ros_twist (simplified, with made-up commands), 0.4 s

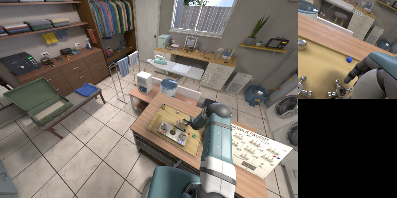R 655 -8 33, 13 27 -95, 90 -43 0, 22, tips 15 21 124, 15 72 125, 6 44 74. Base. Camera 17 199 941, 66 22 -71, 32 -95 0

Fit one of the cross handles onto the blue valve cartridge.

twist: {linear: {x: 0.000, y: 0.000, z: -0.022}, angular: {x: -0.15, y: 0.09, z: 0.21}}
gripper: {position: 0.011}
thumb: {thumb_x: 0.003, thumb_y: 0.022, thumb_z: -0.006}
index: {index_x: 0.003, index_y: -0.022, index_z: -0.006}
middle: {middle_x: 0.000, middle_y: 0.000, middle_z: -0.009}
cmd_vel: {linear: {x: 0.000, y: 0.000}, angular: {z: 0.000}}
